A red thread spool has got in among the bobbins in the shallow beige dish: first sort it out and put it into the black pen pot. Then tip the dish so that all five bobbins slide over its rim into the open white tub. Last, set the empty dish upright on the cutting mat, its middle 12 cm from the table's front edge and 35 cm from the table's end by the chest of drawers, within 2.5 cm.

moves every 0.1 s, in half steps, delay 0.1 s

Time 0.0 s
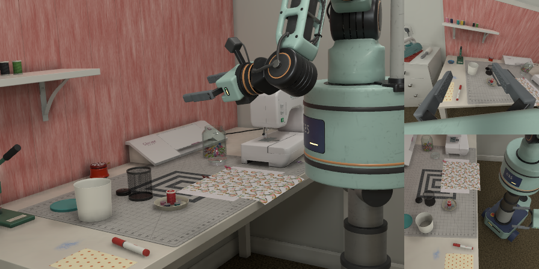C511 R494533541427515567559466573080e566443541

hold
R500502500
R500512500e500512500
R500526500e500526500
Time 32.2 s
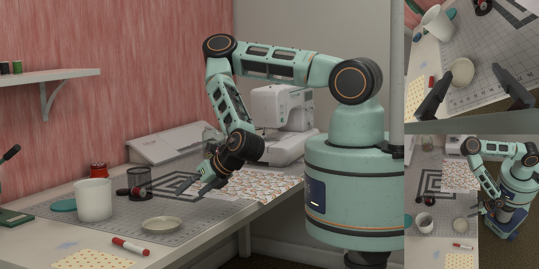C511 R483613611435563543570526567080e513520661

done
